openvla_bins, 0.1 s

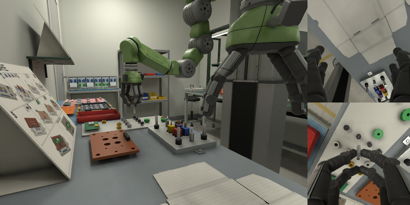R -101 6 777, 0 99 16, 86 8 -50, 5, tips 19 -10 146, 18 11 146, -18 7 144, -18 -5 144. L 165 9 277, 1 99 16, -98 -2 19, 126, tips 18 74 147, 18 -74 147, -18 -74 147, -18 74 147. Base. Camera 228, -1 -99 -16

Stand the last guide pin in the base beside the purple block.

146 128 119 128 119 127 0 128 130 128 128 126 127 128 126 127 128 130 127 128 128 128 128 128 128 255 128 128 128 128 128 128 128 128 128 128 128 128 128 128 128
